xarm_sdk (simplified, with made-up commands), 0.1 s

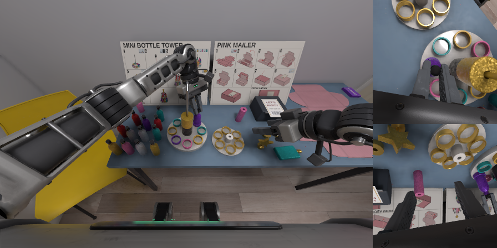R 365 -267 144, 55 28 -79, -45 89 0, 61. L 478 -49 109, -34 -26 -90, -61 80 0, 15. Base. Head 0 53. Camera 114 0 489, 61 0 -80, 0 -100 0
right.set_servo_cartesian([365.3, -267.3, 144.2, -179.9, 38.0, -153.0])
right.set_gripper_position(470)
left.set_servo_cartesian([478.5, -49.0, 108.8, 179.8, -25.4, -142.6])
left.set_gripper_position(112)
base.move(0.0, 0.0, 0.0)
head.move(-0.1, 52.7)

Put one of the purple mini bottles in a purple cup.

left.set_servo_cartesian([478.3, -48.9, 108.9, 179.8, -25.5, -142.6])
left.set_gripper_position(244)
